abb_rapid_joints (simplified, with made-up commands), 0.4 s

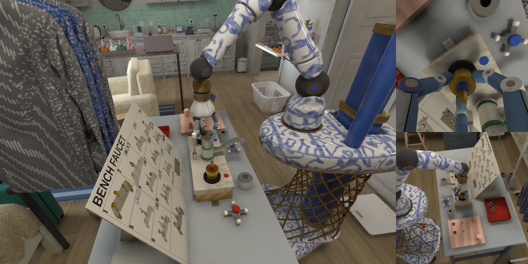R joints 15 27 33 112 -20 47 -96, 471 86 99, 0 0 -100, -58 82 0, 34, tips 0 -24 145, 23 12 146, -21 11 146. Torso joints 519. Base. Camera 445 729 536, 6 -83 -56, -100 -4 -4
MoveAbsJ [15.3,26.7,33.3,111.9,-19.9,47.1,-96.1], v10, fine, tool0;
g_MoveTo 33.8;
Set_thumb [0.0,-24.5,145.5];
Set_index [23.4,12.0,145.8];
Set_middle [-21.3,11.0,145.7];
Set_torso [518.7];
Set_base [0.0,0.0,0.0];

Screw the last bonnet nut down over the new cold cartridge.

MoveAbsJ [6.3,24.5,22.2,112.0,-12.7,46.0,-53.7], v150, fine, tool0;
g_MoveTo 18.9;
Set_thumb [0.0,-3.1,135.1];
Set_index [-7.7,-4.0,126.9];
Set_middle [8.6,-3.6,127.2];
Set_base [0.1,0.0,0.0];
